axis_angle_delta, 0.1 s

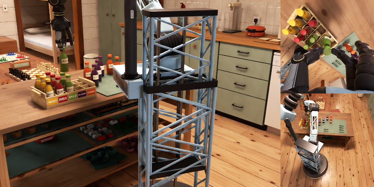R 607 444 1105, 7 -3 -100, 93 -36 8, 22, tips 0 -24 175, 30 94 176, 0 21 177, -30 94 177. Base. Camera -1354 562 1464, 90 -28 -33, -30 -96 0

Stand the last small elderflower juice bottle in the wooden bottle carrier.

position: -1.5 3.6 -2.5; rotation: 0.95 -0.24 0.21 0.3; gripper: 0.7; thumb: 0.0 1.3 -0.5; index: 0.0 0.0 0.0; middle: 0.0 -2.0 -0.8; ring: 0.0 0.0 0.0
base: 0.0 0.0 0.0
